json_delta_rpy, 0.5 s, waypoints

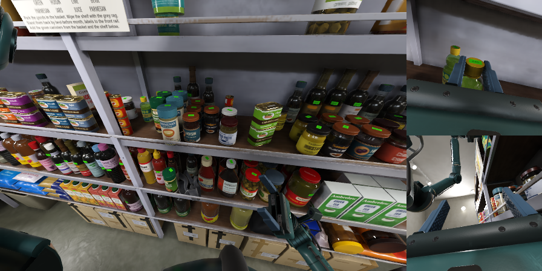R 364 -115 1083, 13 65 75, 98 -18 -1, 100. L 534 173 1688, 100 5 0, 5 -100 0, 31. Base. Head 10 35. Camera 117 15 1440, 81 14 -57, 17 -98 0

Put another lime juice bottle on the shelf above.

{"right": {"position": {"x": -0.5, "y": 0.0, "z": 0.3}}, "left": {"position": {"x": 80.9, "y": -17.4, "z": -27.2}, "rotation": {"roll": -0.2, "pitch": -0.3, "yaw": -2.2}, "grip": 0.00}, "base": {"forward": 0.0, "left": 0.1, "turn_left": 0.0}}
